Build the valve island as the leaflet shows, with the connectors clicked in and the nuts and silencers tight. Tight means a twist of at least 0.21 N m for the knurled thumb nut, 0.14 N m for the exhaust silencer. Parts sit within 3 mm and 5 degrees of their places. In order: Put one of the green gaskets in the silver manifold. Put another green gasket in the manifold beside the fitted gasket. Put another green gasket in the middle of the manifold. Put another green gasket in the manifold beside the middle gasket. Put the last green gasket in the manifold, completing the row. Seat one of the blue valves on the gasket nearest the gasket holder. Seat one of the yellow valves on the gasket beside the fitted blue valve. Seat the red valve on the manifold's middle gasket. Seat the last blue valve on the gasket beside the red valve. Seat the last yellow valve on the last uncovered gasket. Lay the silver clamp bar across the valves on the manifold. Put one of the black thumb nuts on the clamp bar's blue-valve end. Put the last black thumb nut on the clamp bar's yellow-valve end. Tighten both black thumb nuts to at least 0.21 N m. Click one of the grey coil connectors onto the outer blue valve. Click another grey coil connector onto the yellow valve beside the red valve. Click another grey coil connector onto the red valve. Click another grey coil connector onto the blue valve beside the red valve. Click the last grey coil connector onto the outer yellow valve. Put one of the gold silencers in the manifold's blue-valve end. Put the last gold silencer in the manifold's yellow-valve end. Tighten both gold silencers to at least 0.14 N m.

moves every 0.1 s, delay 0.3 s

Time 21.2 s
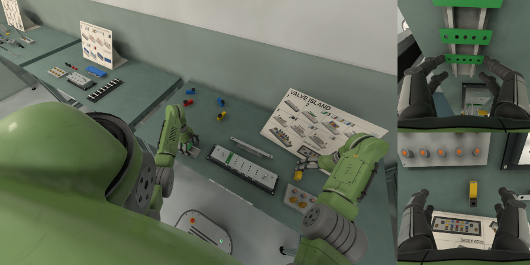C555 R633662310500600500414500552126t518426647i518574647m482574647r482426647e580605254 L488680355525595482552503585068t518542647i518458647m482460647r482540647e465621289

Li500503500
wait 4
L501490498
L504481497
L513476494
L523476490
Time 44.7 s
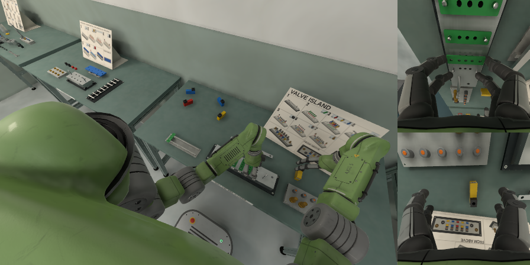C555 R633662310500600500414500552126t518426647i518574647m482574647r482426647e580605254 L567672320525595482552502586066t518545647i518462646m482470646r482532646e488627289

hold
Lt500498500i500502500
L499501499t500499500i500501500m500501500
Lt500501500i500499500m500499500
Lt500502500i500498500m500498500r500502500
Lt500503500i500498500m500497500r500503500
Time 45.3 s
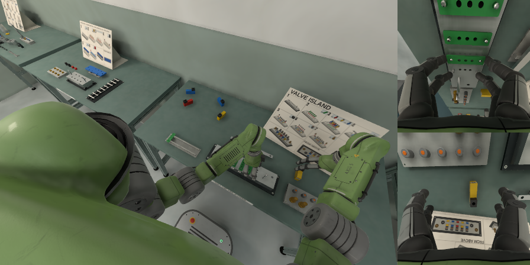C555 R633662310500600500414500552126t518426647i518574647m482574647r482426647e580605254 L567673320525595483552502586067t518545647i518462647m482470646r482533646e488627288

Lt500504500i500497500m500497500r500504500
Lt500510500i500491500m500487500r500513500
Lt500516500i500486500m500478501r500519501
Lt500518499i500484500m500477501r500520500
L499498500t500508500
L497491501t500499500
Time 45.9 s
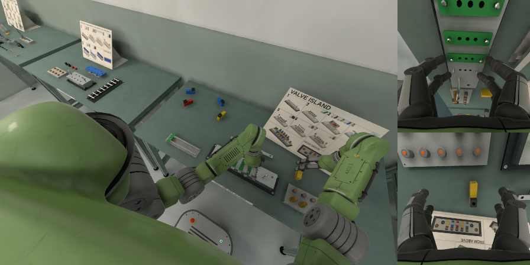C555 R633662310500600500414500552126t518426647i518574647m482574647r482426647e580605254 L567673320525595482552502586078t518551646i518457647m482465646r482539646e488627288

L493482502t500494501
L482481507t500495500
L470487514t500497500m500499500
L456494520
L447498524
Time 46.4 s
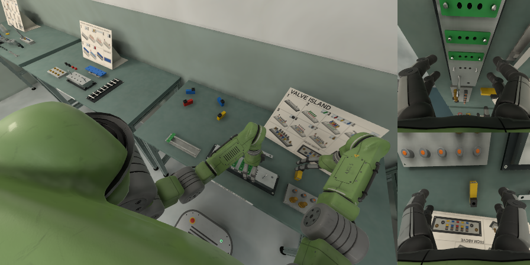C555 R633662310500600500414500552126t518426647i518574647m482574647r482426647e579605254 L566670320525595482551502586104t518562647i518442647m482442647r482558646e488626289

L442500527
L441500528
L441501528
L441504527
L441505527
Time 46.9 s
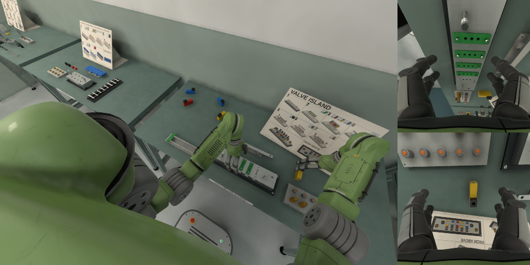C555 R633662310500600500414500552126t518426647i518574647m482574647r482426647e580605254 L545666331526595482551502586102t518559647i518442647m482441647r482558646e477626287

L441505527
L441505527
L441506527
L441505527
L441505527
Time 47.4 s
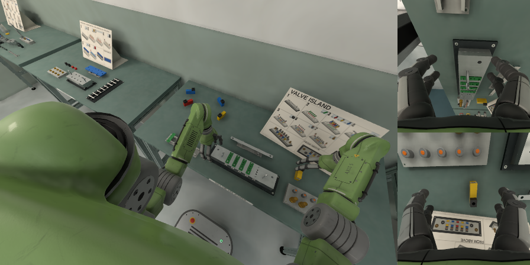C555 R633662310500600500414500552126t518426647i518574647m482574647r482426647e580605254 L515668345526595482551502586102t518559647i518442647m482441647r482559646e469624287

L441505528
L441505527
L443505526
L447505524
L459504518
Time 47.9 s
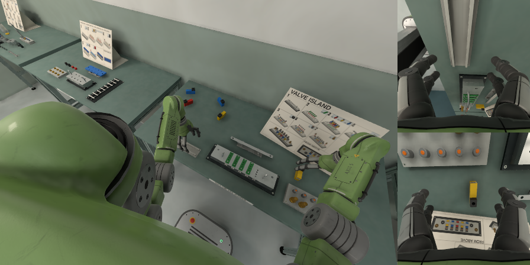C555 R633662310500600500414500552126t518426647i518574647m482574647r482426647e580605254 L485671360526595482551502586102t518559647i518442647m482441647r482558646e464620295

L473504512501501501500
L486503505
L494501501
hold
L500499499
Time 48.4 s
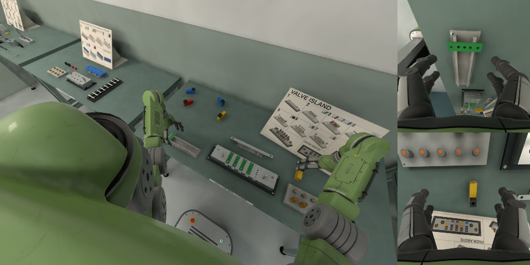C555 R633662310500600500414500552126t518426647i518574647m482574647r482426647e580605254 L462673371526595482552502585102t518559647i518442647m482441647r482558646e458617305

hold
hold
hold
L500499498
hold
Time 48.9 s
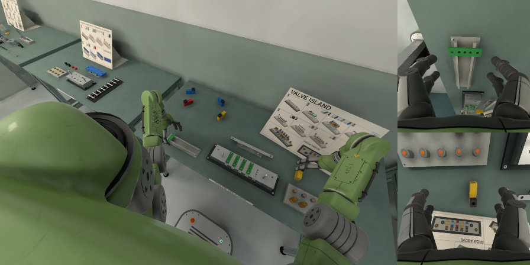C555 R633662310500600500414500552126t518426647i518574647m482574647r482426647e580605254 L461674371525595482552502585102t518559647i518442647m482441647r482558646e457617306

hold
L501507500t500499500i500501500r500498500
L501515500t500493500i500506500m500506500r500493500
L501515500t500488500i500511500m500511500r500487500
L500511499i500511500m500511500r500487500
Lt500493500i500511500m500511500r500487500
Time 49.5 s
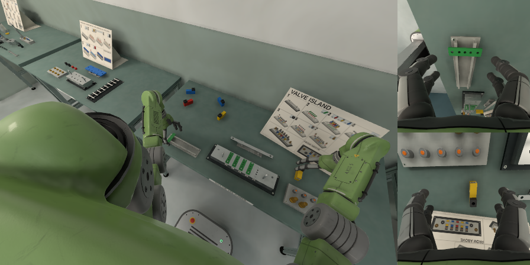C555 R633662310500600500414500552126t518426647i518574647m482574647r482426647e580605254 L461675371525595482552502585101t518559647i518442647m482441647r482558646e457617306

Lt500496500i500510500m500511500r500495500
Lt500496500i500505500m500504500r500495500
Lt500494500i500504500m500504500
Lt500503500i500503500m500503500r500496500
Lt500502500i500505500m500505500r500495500
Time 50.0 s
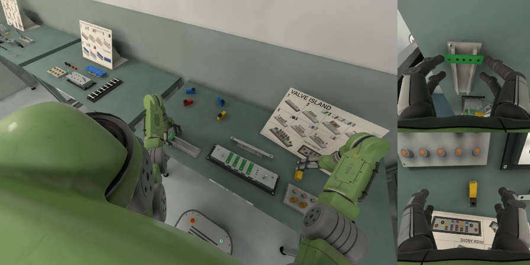C555 R633662310500600500414500552126t518426647i518574647m482574647r482426647e580605254 L461680371525595482552502585073t518546647i518457647m482457647r482542646e457619306

Lt500501500i500506500m500505500r500495500
Li500503500m500503500r500498500
Lt500498500i500503500m500502500r500498500
Lt500497500m500502499r500498500
L500500499i500503499
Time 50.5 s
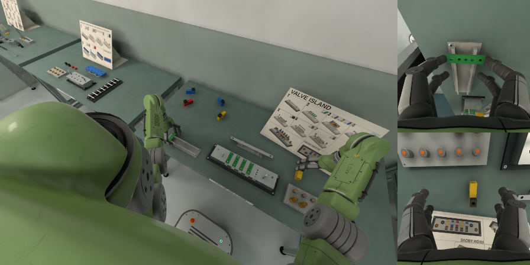C555 R633662310500600500414500552126t518426647i518574647m482574647r482426647e580605254 L461680371525595482552502585068t518546647i518462647m482463647r482536646e457619306

hold
L500498499t500498500
L501493499
L503488497
L512484493
L523484487
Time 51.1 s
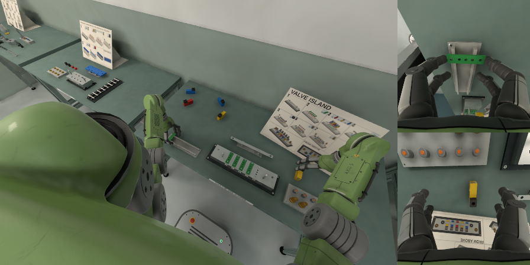C555 R633662310500600500414500552126t518426647i518574647m482574647r482426647e580605254 L461679371525595482552502585067t518545647i518462646m482466646r482534646e457619306

L535484481
L545484477
L551484475
L552484474
L552484474
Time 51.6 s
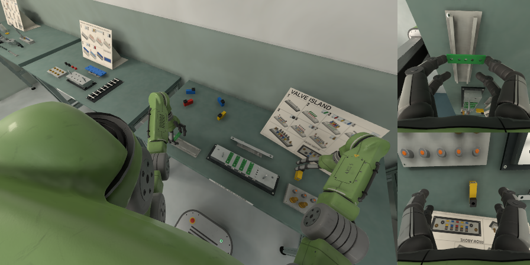C555 R633662310500600500414500552126t518426647i518574647m482574647r482426647e580605254 L472672366525595483552502585067t518545647i518462646m482466646r482534646e461618301

L551484474
L552485473e509498488
L552485474
L552484474
L552485474
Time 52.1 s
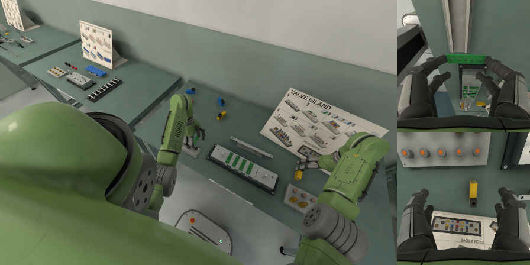C555 R633662310500600500414500552126t518426647i518574647m482574647r482426647e580605254 L499664353524595483552502585067t518545647i518462646m482466646r482534646e467620290

L552489474
L552493474
L552497474
L552500474
L552505474
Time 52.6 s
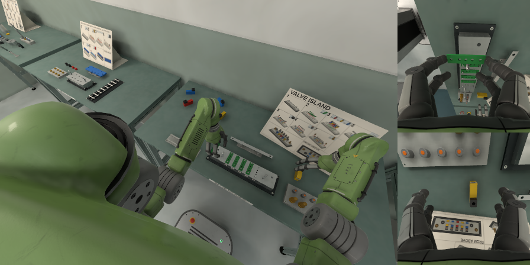C555 R633663310500600500414500552126t518426647i518574647m482574647r482426647e580605254 L526658339524595482552502585067t518545647i518462646m482466646r482534646e472621287

L552510474
L552513474
L551515474
L548515476
L543514479
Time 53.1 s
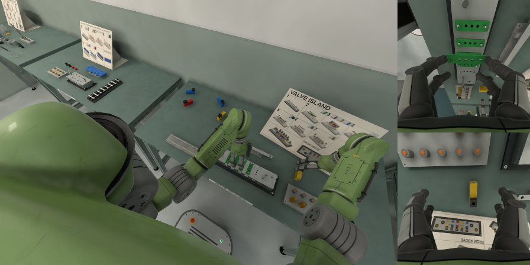C555 R633663310500600500414500552126t518426647i518574647m482574647r482426647e580605254 L553660326524595482552503585067t518545647i518462646m482466646r482534646e482624289

L531514485
L519514490
L508509495
hold
hold
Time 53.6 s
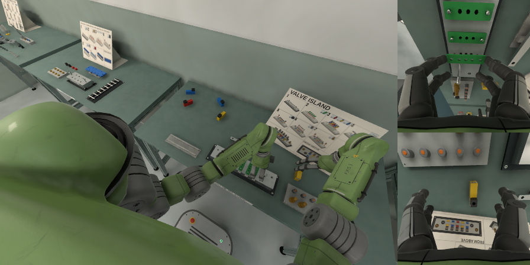C555 R633663310500600500414500552126t518426647i518574647m482574647r482426647e579605254 L574668316524595482552503585067t518545647i518462646m482466646r482534646e493626289

hold
hold
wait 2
L498499501
hold
hold
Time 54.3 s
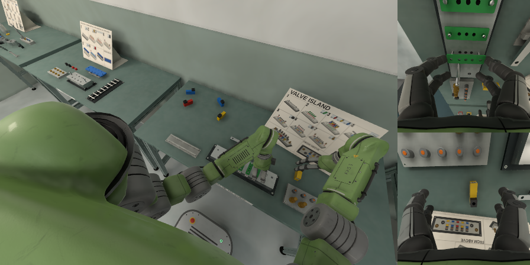C555 R633663310500600500414500552126t518426647i518574647m482574647r482426647e579605254 L576670315525595482552502585067t518545647i518462646m482466646r482534646e494627289

hold
L499502498t500497500i500505500m500501500r500498500
L499505497m500502500
L499506498t500496500i500506500m500503500r500497500
L499506499
L499505499
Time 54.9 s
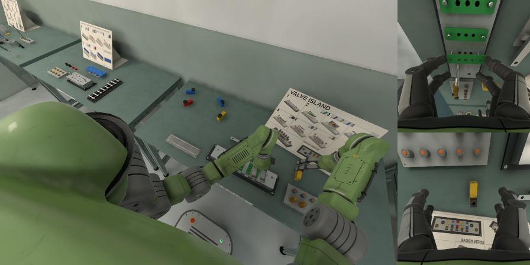C555 R633663310500600500414500552126t518426647i518574647m482574647r482426647e579605254 L576670315525595482552502585067t518545647i518462646m482466646r482534646e494627289

L499505499
L499503500
hold
Lm500499500
Lt500497500i500505500r500501500
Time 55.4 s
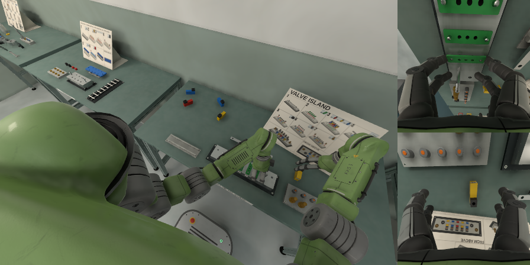C555 R633663310500600500414500552126t518426647i518574647m482574647r482426647e579605254 L576674315525595482552502585067t518545647i518462647m482468646r482531647e494628289

Lt500498500i500503500
Lt500499500i500501500
L499502499t500501500i500499500
Lt500502500m500499500r500501500
Lt500503500i500498500m500498500r500502500
Lt500503500i500498500m500497500r500503500
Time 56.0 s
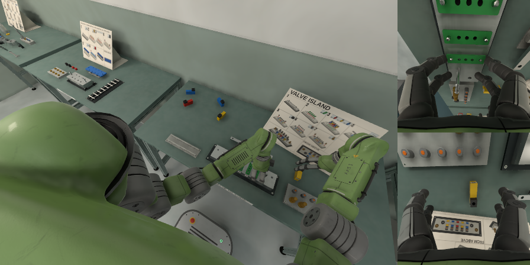C555 R633663310500600500414500552126t518426647i518574647m482574647r482426647e580605254 L576674315525595482552502585067t518545647i518462647m482468646r482532647e494628289

Lt500507500i500492500m500492500r500508500
Lt500513500i500485499m500482500r500518500
Lt500518499i500482499m500478500r500523500
R499494495500504500500 L498498500t500513500i500486500m500481500r500520500
R500487488500511500500 L498497500t500504500
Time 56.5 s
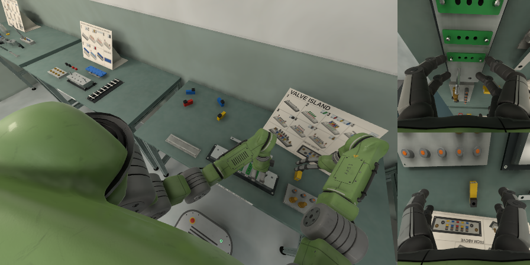C555 R633663310500600500414500552126t518426647i518574647m482574647r482426647e580605254 L576674315525595482552502585075t518549646i518458647m482464646r482535647e494628289

R503483474500523500500 L496490502500501500500t500497501
R505483460500535500500 L493481506501502500500t500495500
R507482449500545500500 L484475515503504500500t500496500i500501500
R507483443500551501500 L474475526504506501500
R507483443499552501500 L465476536505508502500
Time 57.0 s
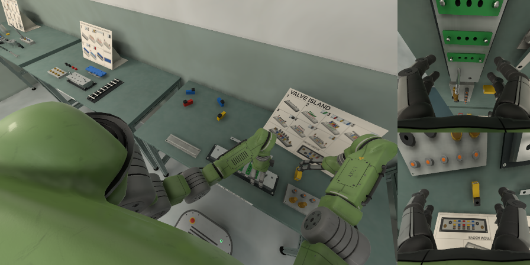C555 R634659305500600500424500565126t518426647i518574647m482574647r482426647e579605251 L575673315525595482553502585109t518564647i518439647m482441646r482559647e493627288

R507483447499548501500 L459476543506510502500
R505483459499537500500 L456479547507511503500
R503484473499525500500 L456483548507511503500
R501488486499514501500 L455489548507511503500
R500494495499505501500 L455495547507511503500
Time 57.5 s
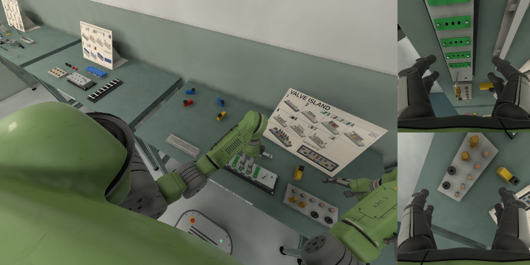C555 R638650278500600501500499600126t518426647i518574647m482574647r482426647e575607238 L562660330522597487562496578104t518560646i518440647m482440646r482560647e490623293

L455501547507511504500
L456503547506511504500
L455503547506511504500
L455503546507511504500
L455504546507511504500
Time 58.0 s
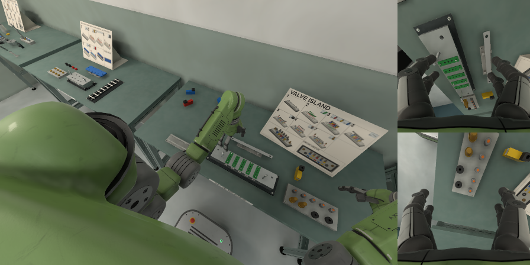C555 R639645271500600501524499597126t518426647i518574647m482574647r482426647e574606235 L539656355516599494576491564104t518560646i518440647m482440646r482560647e484617300

L456504546507511504500
L456504547507511504500
L455504547506511504500
R499499499 L455504547506511505500
L456504547506511505500
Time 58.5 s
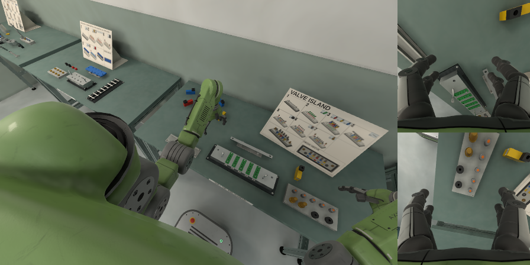C555 R639645271500600500523500597126t518426647i518574647m482574647r482426647e575605235 L517658379510600502588491547104t518560646i518440647m482440646r482560647e480614310

L456504546506511505500
L456504546506511505500
L458504544506511505500
L461503541506510504500
L469503532505507503500
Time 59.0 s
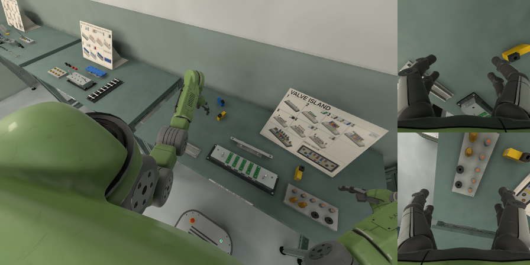C555 R639645270500600500523500597126t518426647i518574647m482574647r482426647e574605235 L494661404503600509596495527104t518560646i518440647m482440646r482560647e475609324

L480503520504505503500
L490502510
hold
hold
hold
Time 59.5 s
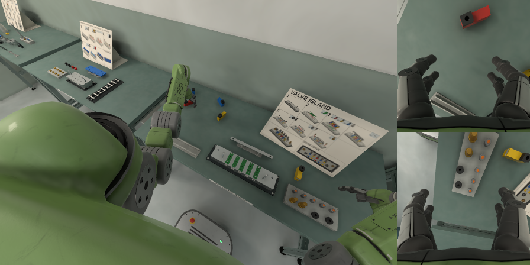C555 R639645270500600500523500597126t518426647i518574647m482574647r482426647e575605234 L477663422498599515599500512104t518560646i518440647m482440646r482560647e470602335

hold
hold
hold
L500499498
hold
hold
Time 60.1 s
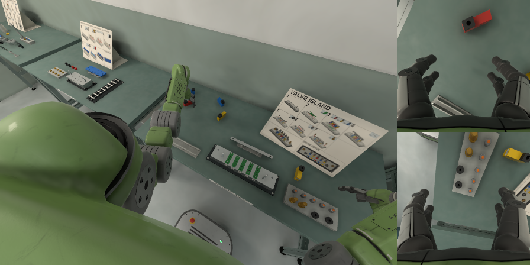C555 R639645270500600500523500597126t518426647i518574647m482574647r482426647e575605234 L476663424498599517599500511104t518560646i518440647m482440646r482560647e469602336

hold
L500499499
B503502500
B511505500
B522509500
B532513500
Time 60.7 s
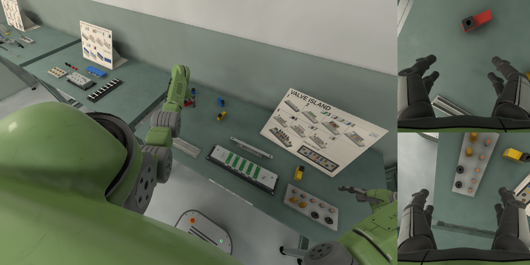C555 R639645270500600500523500597126t518426647i518574647m482574647r482426647e575605234 L476663423498599517599500512104t518560646i518440647m482440646r482560647e469602336

B540516500
B546519500
B550520500
B551521500
B550521500
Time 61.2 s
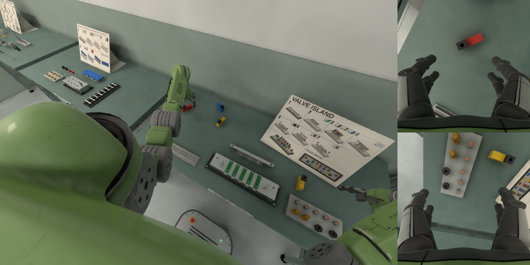C555 R639645271500600501523500597126t518426647i518574647m482574647r482426647e575605233 L476663424498598517599500511104t518560646i518440647m482440646r482560647e469602335

B547520500
B542517500
B534514500
B525511500
B515506500
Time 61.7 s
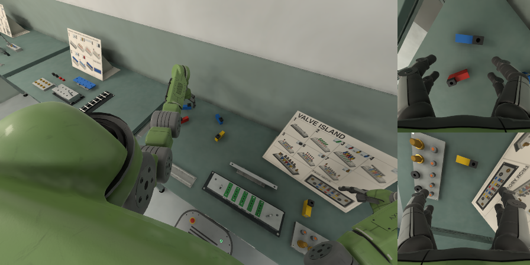C555 R639645270500600500523500597126t518426647i518574647m482574647r482426647e574605231 L476663423498599517599500511104t518560646i518440647m482440646r482560647e469602333

hold
hold
hold
hold
hold
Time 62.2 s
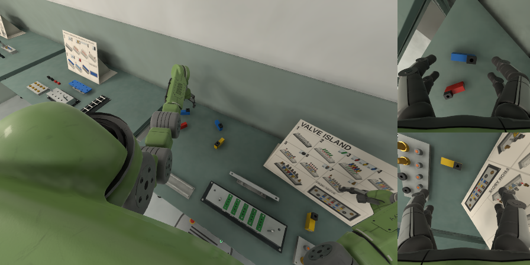C555 R639645269500600500523500597126t518426647i518574647m482574647r482426647e574605232 L476664422498599517599500512104t518560646i518440647m482440646r482560647e469603334

hold
hold
hold
hold
hold
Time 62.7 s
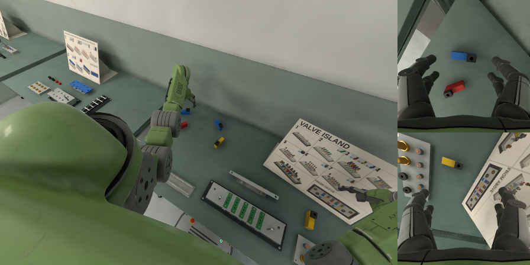C555 R639645270500600500523500597126t518426647i518574647m482574647r482426647e575605234 L476664423498599517599500512104t518560646i518440647m482440646r482560647e469602336

L499513497
L498526498
L498522498
L499507500
hold
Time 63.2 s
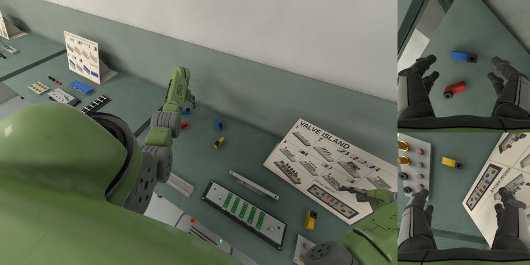C555 R639645271500600500523500597126t518426647i518574647m482574647r482426647e575605235 L476667423498599517599500511104t518560646i518440647m482440646r482560647e469603336

hold
hold
L500499498
L500503498501502500500t500495500i500505500m500506500r500495500
L500510496501505499500t500489500i500511500m500512500r500489500
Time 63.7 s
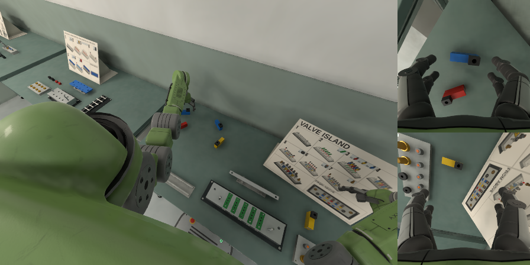C555 R639645270500600500523500597126t518426647i518574647m482574647r482426647e575605234 L476671423498599517599500512104t518560646i518440647m482440646r482560647e469605335

L499516495500506499500t500489500i500512500m500513500r500489500
L499521494500505500500t500492500i500512500m500512500r500489500
L499520496500503500500t500495500i500512500m500512500r500488500
L500515498t500496500i500505500m500505500r500490500
L500508499t500494500i500505500m500505500r500495500
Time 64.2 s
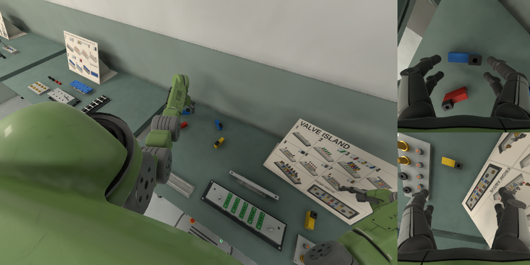C555 R639645270500600500523500597126t518426647i518574647m482574647r482426647e575605234 L476676422500598517600499505083t518550647i518451647m482452646r482550647e469607334

Lt500492500i500501500r500497500
Lt500502500i500505500m500505500r500496500
Lt500498500i500513499m500512499r500488499
Lt500491499i500523496m500520496r500480496
Lt500485498i500523495m500521495r500479495
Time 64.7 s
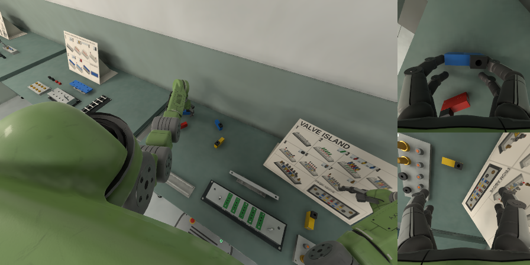C555 R639645270500600500523500597126t518426647i518574647m482574647r482426647e575605234 L476682421500599517600499503068t518542647i518458647m482461646r482539647e469609334

Lt500482498i500522495m500516496r500483496
Lt500485499i500518497m500505500r500495500
Lt500489499i500514498m500496502r500504502
L500493498t500492499i500510499m500490503r500510503
L501484496t500494500i500508499m500490503r500511502
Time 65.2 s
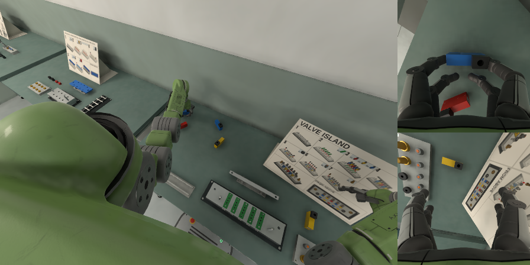C555 R639645270500600500523500597126t518426647i518574647m482574647r482426647e575605234 L476682421500599517600499503064t518544647i518463646m482485642r482515642e469609334

L504476489501498500500t500495500i500507499m500491502r500509502
L509474478500496500500t500496500m500494501r500506501
L515477464499493500500i500506500m500496501r500504501
L520481453499491500500t500496500m500497501
L523488446499489500500r500502500
